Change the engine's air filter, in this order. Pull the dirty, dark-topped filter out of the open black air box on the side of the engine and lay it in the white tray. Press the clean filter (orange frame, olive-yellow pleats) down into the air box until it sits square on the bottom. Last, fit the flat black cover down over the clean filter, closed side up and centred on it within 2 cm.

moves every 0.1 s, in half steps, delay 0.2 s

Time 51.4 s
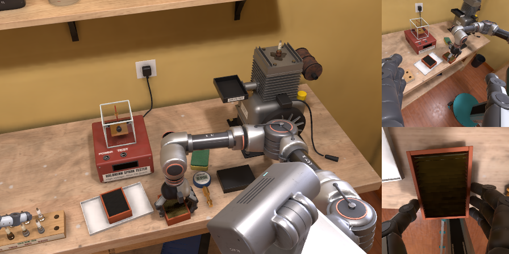C542 R483772446500600500593500537076t500451645i523545647m500545647r477545647e563712465 L400661366548548574587484454126t500576645i523426647m500426647r477426647e387704282

Rm500489499
Ri500490499r500489499
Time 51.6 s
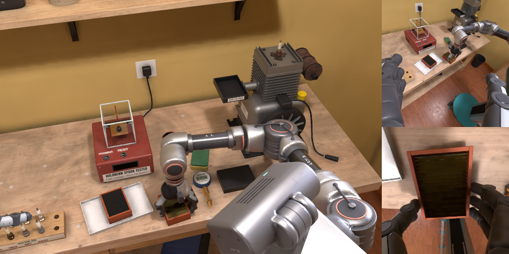C542 R483772446500600500593500537075t500452645i523545647m500545647r477545647e563712465 L399661366548548574587484454126t500576645i523426647m500426647r477426647e387704282

Rt500516499m500490500r500491500
R500498500m500491500
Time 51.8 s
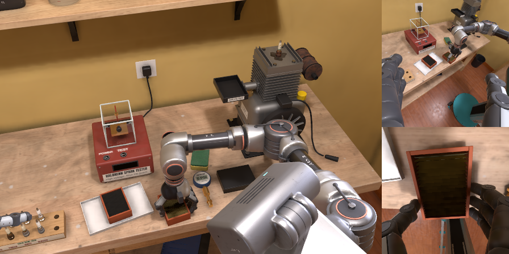C542 R483772446500600500593500537075t500451645i523544646m500544646r477544646e563712465 L399661367548548574587484454126t500576645i523426647m500426647r477426647e387704282

R500484500
R501464502
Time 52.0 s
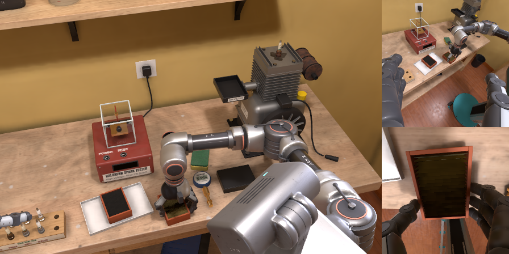C542 R483772446500600500593500537075t500451645i523544646m500544647r477544647e563712465 L399661367548548574587484454126t500576645i523426647m500426647r477426647e387704282

R504440505503500503500
R507422510507500508500
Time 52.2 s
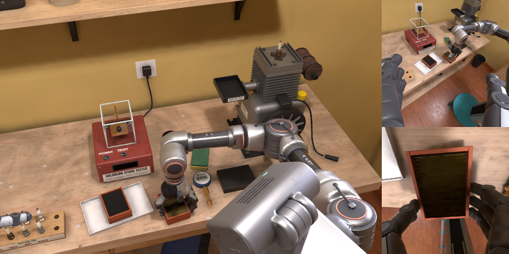C542 R483768446500600500593500537075t500451645i523544646m500544647r477544647e563710466 L399661367548548574587484454126t500576645i523426647m500426647r477426647e387704282

R516418518511500515500
R524420528517500520500
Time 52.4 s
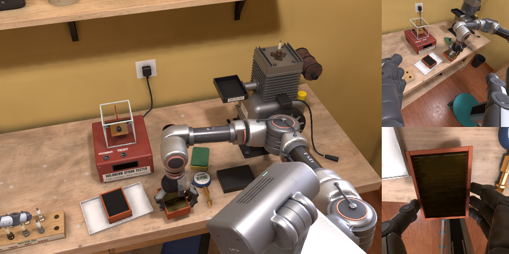C542 R483760447497600503593502537075t500451645i523544646m500544647r477544647e565706467 L399661367548548574587484454126t500576645i523426647m500426647r477426647e387704282

R528424537520502523500
R530426543520502523500
